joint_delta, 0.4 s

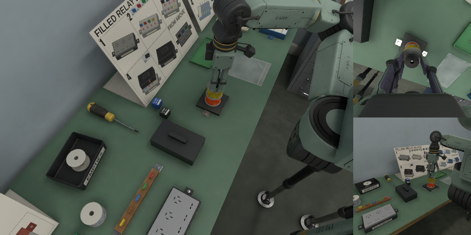R joints 88 101 -62 128 -64 104 -158, 531 -120 117, 0 0 -100, 41 -91 0, 41. Torso joints 508. Base. Camera 403 374 694, 26 -46 -85, -88 -48 -1

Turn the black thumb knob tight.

R526551479498524450734480 T499
